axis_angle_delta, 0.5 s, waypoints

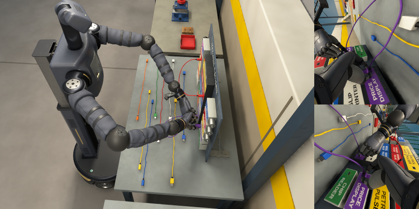R 659 -223 144, 79 -1 -61, 1 100 -1, 5, tips 17 33 123, 17 60 125, 7 45 63, -10 43 56, -22 41 51. L 670 -109 78, 78 -12 -61, 17 99 2, 5, tips 17 -33 124, 16 -60 126, 6 -45 63, -11 -43 56, -22 -42 51. Base. Camera 436 -960 1260, 0 62 -78, 100 -1 0

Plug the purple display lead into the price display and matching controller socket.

right position: 0.9 -0.4 0.3; rotation: -0.26 -0.93 -0.26 6.1; gripper: 0.0; thumb: 0.1 3.2 -1.5; index: 0.6 -3.4 -1.7; middle: 0.0 0.0 0.0; ring: 0.0 -0.1 0.0; little: 0.0 0.0 0.0
left position: 1.1 0.3 0.3; rotation: 0.03 -0.93 0.36 5.9; gripper: 0.0; thumb: 0.3 -3.4 -1.6; index: 0.6 3.5 -1.9; middle: 0.0 0.0 0.0; ring: 0.0 0.0 0.0; little: 0.1 0.0 0.0
base: 0.0 0.0 0.0
